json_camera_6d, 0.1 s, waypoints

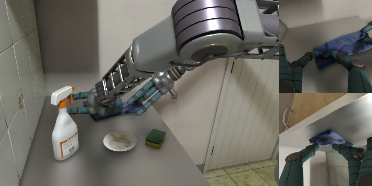R -6 36 1189, -76 57 32, -19 28 -94, 51, tips 0 -41 232, 37 160 210, 0 38 235, -37 161 209. L -193 77 1069, -23 24 94, 97 10 21, 51, tips 0 41 232, 37 -160 210, 0 -39 235, -37 -160 210. Camera 553, 5 -92 -39
{"right": {"position": [-0.006, 0.036, 1.189], "rotation": [0.623, 0.775, 0.107, -0.190, 0.283, -0.940], "gripper": 0.051, "thumb": [0.000, -0.041, 0.232], "index": [0.037, 0.160, 0.210], "middle": [0.000, 0.038, 0.235], "ring": [-0.037, 0.161, 0.209]}, "left": {"position": [-0.193, 0.077, 1.069], "rotation": [0.043, -0.967, 0.252, 0.973, 0.097, 0.208], "gripper": 0.051, "thumb": [0.000, 0.041, 0.232], "index": [0.037, -0.160, 0.210], "middle": [0.000, -0.039, 0.235], "ring": [-0.037, -0.160, 0.210]}}

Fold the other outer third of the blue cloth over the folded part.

{"right": {"position": [0.002, 0.037, 1.187], "rotation": [0.633, 0.767, 0.103, -0.190, 0.283, -0.940], "gripper": 0.058, "thumb": [0.000, -0.044, 0.232], "index": [0.037, 0.164, 0.207], "middle": [0.000, 0.042, 0.235], "ring": [-0.037, 0.164, 0.206]}, "left": {"position": [-0.197, 0.080, 1.062], "rotation": [0.039, -0.966, 0.257, 0.974, 0.095, 0.206], "gripper": 0.058, "thumb": [0.000, 0.044, 0.231], "index": [0.037, -0.165, 0.205], "middle": [0.000, -0.041, 0.235], "ring": [-0.037, -0.164, 0.207]}}
